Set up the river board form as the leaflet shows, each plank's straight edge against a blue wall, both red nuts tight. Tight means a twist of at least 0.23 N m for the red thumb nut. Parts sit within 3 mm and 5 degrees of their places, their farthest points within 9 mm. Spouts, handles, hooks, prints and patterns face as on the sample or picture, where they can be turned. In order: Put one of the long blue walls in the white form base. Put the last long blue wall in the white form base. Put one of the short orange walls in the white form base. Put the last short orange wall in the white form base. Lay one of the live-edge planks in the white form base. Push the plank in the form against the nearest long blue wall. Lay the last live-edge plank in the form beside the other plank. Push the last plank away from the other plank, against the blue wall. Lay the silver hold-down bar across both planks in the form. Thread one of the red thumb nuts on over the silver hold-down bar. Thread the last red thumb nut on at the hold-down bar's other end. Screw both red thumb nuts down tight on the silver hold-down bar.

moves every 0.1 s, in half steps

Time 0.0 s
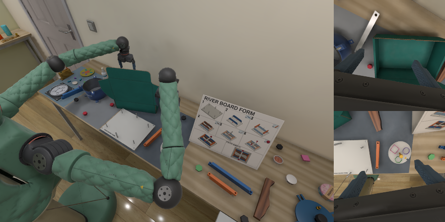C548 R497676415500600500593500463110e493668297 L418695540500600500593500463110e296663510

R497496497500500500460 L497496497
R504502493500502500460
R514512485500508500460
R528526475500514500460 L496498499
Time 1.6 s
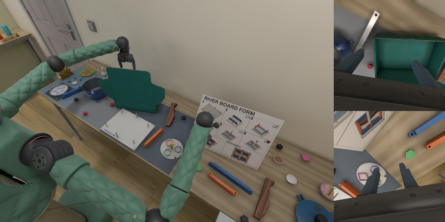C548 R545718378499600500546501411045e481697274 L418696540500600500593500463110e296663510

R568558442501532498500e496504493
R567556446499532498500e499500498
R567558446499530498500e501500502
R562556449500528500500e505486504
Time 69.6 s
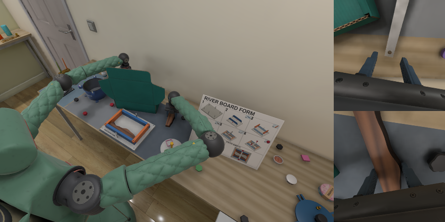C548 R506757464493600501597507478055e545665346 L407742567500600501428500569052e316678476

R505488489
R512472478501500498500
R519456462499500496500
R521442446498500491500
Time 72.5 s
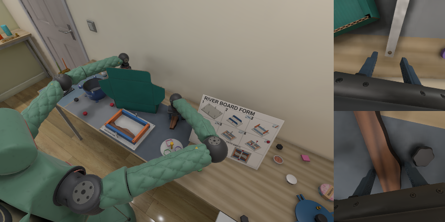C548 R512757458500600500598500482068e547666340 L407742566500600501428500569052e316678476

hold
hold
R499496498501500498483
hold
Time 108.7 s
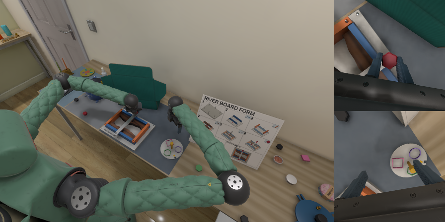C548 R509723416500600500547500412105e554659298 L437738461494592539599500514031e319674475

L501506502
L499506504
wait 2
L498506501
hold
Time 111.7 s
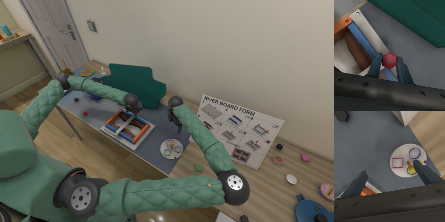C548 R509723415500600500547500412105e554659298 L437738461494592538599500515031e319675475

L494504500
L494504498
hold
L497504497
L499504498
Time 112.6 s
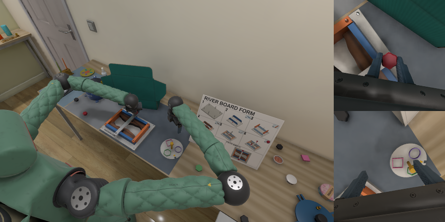C548 R509723415500600500547500412105e554659298 L437738461494592538599500515031e319675475

hold
L496504501
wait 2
L496490501
L496476501
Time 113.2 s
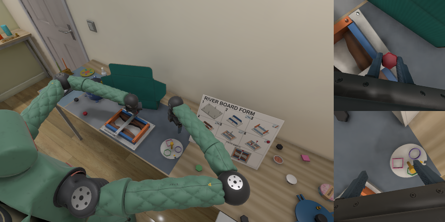C548 R509724416500600500547500412105e554659298 L437738461494592538599500515031e319674475

L496462501
L496450501
L496448499
hold
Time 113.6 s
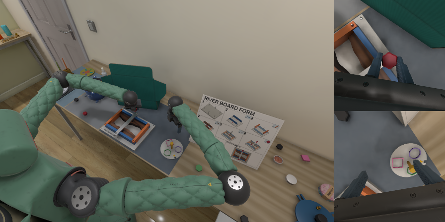C548 R509723415500600500547500412105e554659297 L436731461495592538599499515031e318671475

hold
hold
L499500502
hold
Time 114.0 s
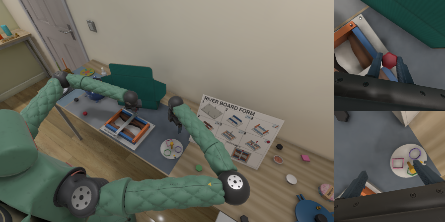C548 R509724416500600500547500412105e554659298 L437732462494592538599500515031e319671475

hold
L496496499
L498496499
hold
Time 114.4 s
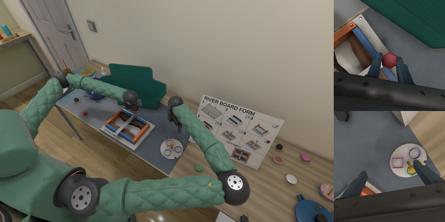C548 R509723416500600500547500412105e554659297 L437731462494592538599500515031e319671475

hold
hold
L496514499
L496528499
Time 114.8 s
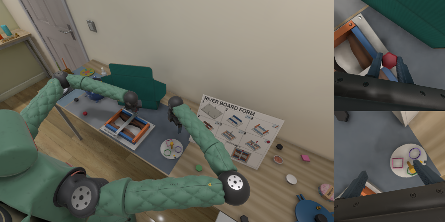C548 R509723416500600500547500412105e554659297 L437734462494592538599500515031e319672475

L496530499
L498520499
L499510498
hold
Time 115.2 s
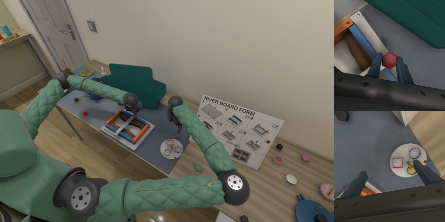C548 R509723415500600500547500412105e554659298 L437737462494592539599500515031e319674475

hold
L499502498
L499498496
hold
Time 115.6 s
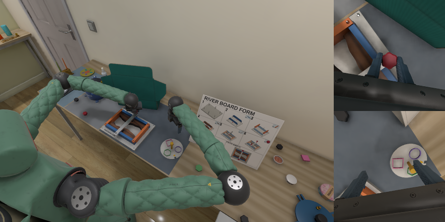C548 R509724416500600500547500412105e554659298 L437737462494592538599500515031e319674475

L499502498
L499504498
L499508498
hold
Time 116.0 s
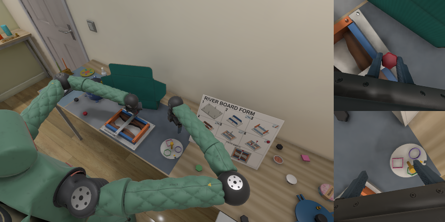C548 R509723415500600500547500412105e554659297 L437738461494592538599500515031e319674475

hold
L500500500501516498500
L500500500501532498500
L500500500501536498500
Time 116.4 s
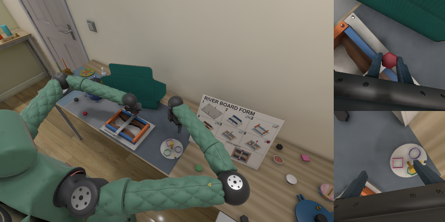C548 R509723416500600500547500412105e554659298 L437738461500592538600500500031e317674476

L500500500501536498500
L500500500501536498500
L502500501501536498500
L502500501501536498500
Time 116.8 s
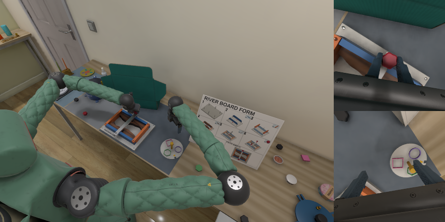C548 R509723416500600500547500412105e554659298 L437738461510592537596500474031e312673476

L502500501501536498500
L502500501501536498500
L502500501501536498500
L502500501501536498500
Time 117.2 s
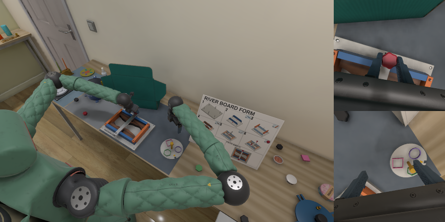C548 R509723416500600500547500412105e554659298 L438738461520592533586500449031e306673476

L502500501501538498500
L502500499501536498500
L502500499501536498500
L502500499501536498500
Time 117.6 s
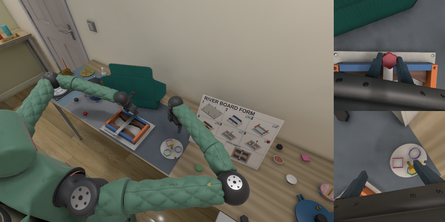C548 R509723416500600500547500412105e554659298 L438738461528592526569500428031e301673476

L502500499501536498500
L502500499501538498500
L502500499501536498500
L502500499501536498500
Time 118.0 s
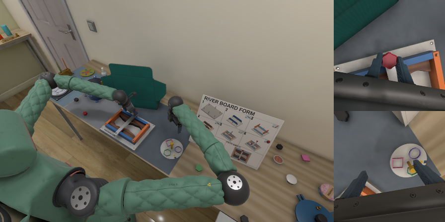C548 R509723416500600500547500412105e554659297 L438738461533592519550500413031e297673476

L502500499501536498500
L503500497501538498500
L503500497500538500500e498504499
L503500497501536498500
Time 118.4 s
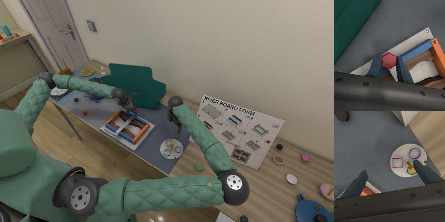C548 R509723416500600500547500412105e554659297 L438738461537592508521500402031e294673475

L503500497501534498500
L503500497501522498500
hold
hold
L502500499501500498519
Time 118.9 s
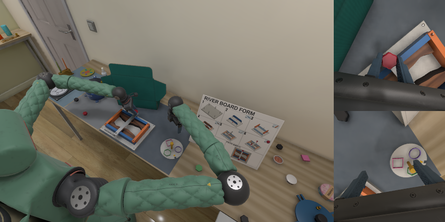C548 R509723416500600500547500412105e554659297 L438738461538592503509500400031e293673475

hold
hold
L502500499
R496496499500498500460 L498494499
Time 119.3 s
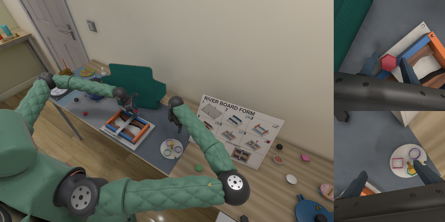C548 R510724416500600500547500412105e554659297 L439739460539592503509500400050e293674475

R487496503500494500460 L494480498500500500500
R479496509500490500460 L490464499
R469498516500482500473 L472452503499492502500
R461500522500474500500e496486553 L450450507498484506500
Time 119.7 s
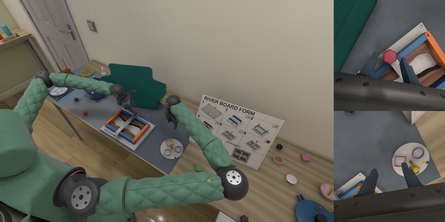C548 R505724418500600500557500418055e554658301 L435731461537593505513500401050e290670475

R451500528500470500500 L427462509498476508500
R446500531500466500500 L410476510498470508500
R444502530500464500500 L404488511497470510500e437484487
R445500533500464500500 L406490511497470510505e438482485
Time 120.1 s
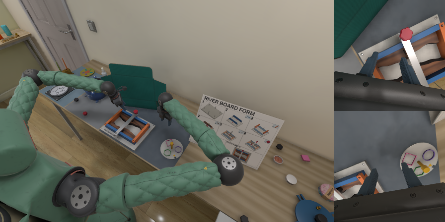C548 R493725425500600500576500435055e553655313 L416726464529595510534500406050e276665472

R445500533500462500500 L406490511497468510500
R446500531502464501500 L408492510495468509500
R444500530502464501500e483492570 L406494509495470509500
R443500532500464500500e482492572 L404496511493470509500
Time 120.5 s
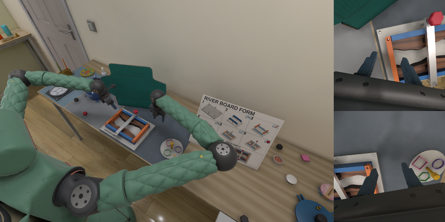C548 R481725433500600500591500459055e550653326 L395726466520597513555500417055e260662467

R445500533501464498500e480494573 L404496511493468509500
R443502532500464500500e478496573 L404498511493468509500
R443500532500464500500 L404500509493468509500
R446500531500464500500 L407500507493468509500
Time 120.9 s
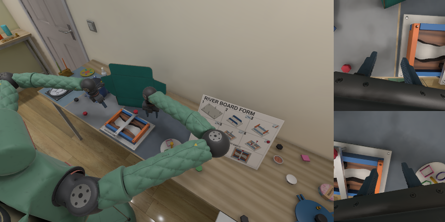C548 R469726440500600500599500486055e546652339 L374726469511599512574500433055e244662460

R445500533500464500500 L405502507492468506500e435506463
R446500531502464501500 L407508507492470506500e440506463
R446500531502464501500 L406516509492470506500e440512461
R446502531500464500500e469500568 L409526508492468506500
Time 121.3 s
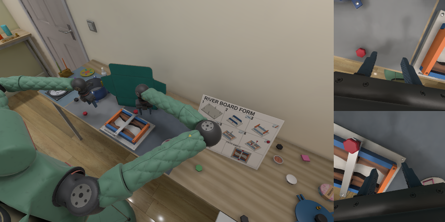C548 R457727448500600500599500513055e540652352 L354729471505600508588500452055e228664450

R448502531500464500500e467498568 L413530507493470504500
R448502531500464500500 L413534507491470504500
R448502531500464500500 L422540505491474504500
R450500532502466501500 L434538505493478504500
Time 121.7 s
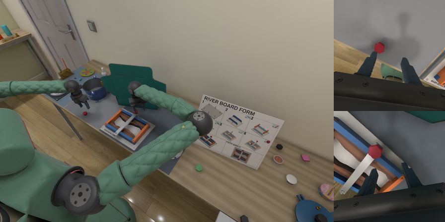C548 R445727455500600500592500540055e534651364 L335738473501600502596499472055e215668440

R453502526502468501500 L449532503495482503500
R463500521500472500500 L469524500498482501500
R471498515500478500500e473500538 L486512498499460502500
R481498509502486501500 L497500497500432500500
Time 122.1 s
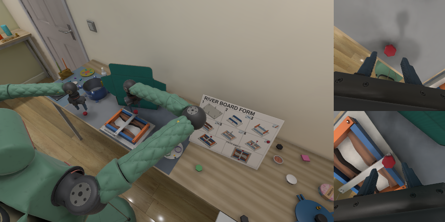C548 R437728460501600500582500557055e528651373 L329743473500600500600500498055e210671435

R491498504 L501496496500410500500
R498498499500498500500 L503496497500398500500e508500508
L502496499500392500500
L501496498500392500500
